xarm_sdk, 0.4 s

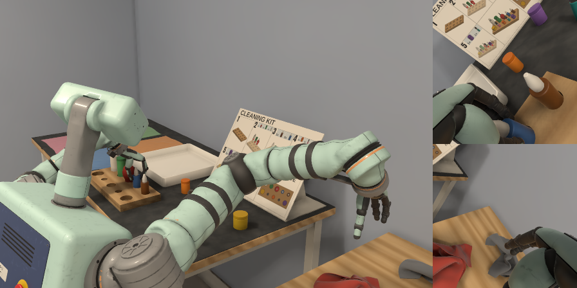R 527 -439 1033, 0 0 -100, 100 0 0, 81, tips 13 -10 103, 18 89 104, 3 90 105. L 580 434 864, 0 0 -100, -94 34 0, 21, tips 13 -21 104, 18 -54 105, 4 -55 105. Base. Camera -238 -751 1461, 68 66 -32, 70 -72 0
right.set_servo_cartesian([527.1, -438.7, 1032.8, -179.9, 0.2, 90.0])
right.set_gripper_position(850)
right.move_thumb(12.6, -10.3, 103.3)
right.move_index(17.8, 89.0, 104.3)
right.move_middle(3.4, 89.6, 105.3)
left.set_servo_cartesian([579.6, 433.6, 864.3, 180.0, 0.3, -110.1])
left.set_gripper_position(217)
left.move_thumb(12.5, -20.9, 104.4)
left.move_index(17.5, -53.6, 105.2)
left.move_middle(3.5, -54.7, 105.4)
base.move(0.0, 0.0, 0.0)

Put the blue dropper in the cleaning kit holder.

right.set_servo_cartesian([527.0, -438.9, 1032.6, -180.0, 0.1, 90.0])
left.set_servo_cartesian([580.1, 433.6, 859.6, 180.0, 0.2, -110.1])
left.set_gripper_position(63)
left.move_thumb(13.7, -38.2, 99.5)
left.move_index(16.9, -41.8, 101.4)
left.move_middle(3.6, -48.5, 103.1)
